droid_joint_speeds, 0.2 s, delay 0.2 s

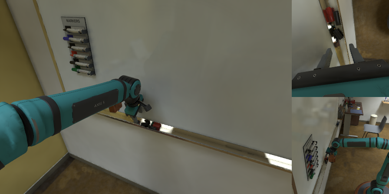R joints -15 -8 110 2 57 -96, 630 160 956, 34 13 -93, -88 -32 -36, 51. Camera 221 -278 1432, 63 59 -52, 69 -73 1

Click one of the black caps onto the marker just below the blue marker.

[0.00, 0.00, 0.00, 0.00, 0.00, 0.00, 0.54]
